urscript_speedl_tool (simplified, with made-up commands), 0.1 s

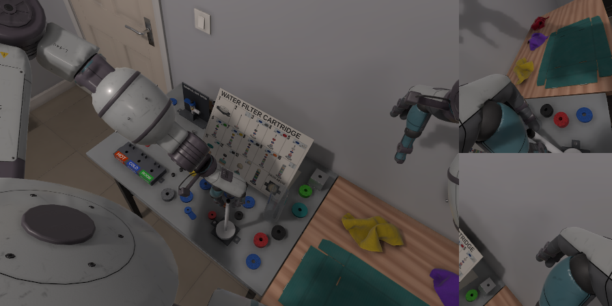R 424 497 437, 0 100 0, 31 0 95, 119, tips 21 -14 152, 30 130 154, 6 130 155. L 32 819 408, -2 100 -1, -100 -2 7, 8, tips 22 -38 153, 23 -79 155, 8 -54 92. Base. Camera 1063, 4 81 59, 100 -4 0

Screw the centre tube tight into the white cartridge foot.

right: speedl(in_tool([0.000, 0.000, 0.000, 0.00, 0.00, 0.00]), a=5)
right: rq_move(0)
right: set_thumb([0.000, 0.000, 0.000])
right: set_index([0.000, 0.000, 0.000])
right: set_middle([0.000, 0.000, 0.000])
left: speedl(in_tool([-0.004, 0.005, 0.013, -0.02, 0.04, -1.36]), a=5)
left: rq_move(237)
left: set_thumb([0.000, 0.000, 0.000])
left: set_index([0.000, 0.000, 0.000])
left: set_middle([0.000, 0.000, 0.000])
set_base([0.000, 0.000, 0.00])
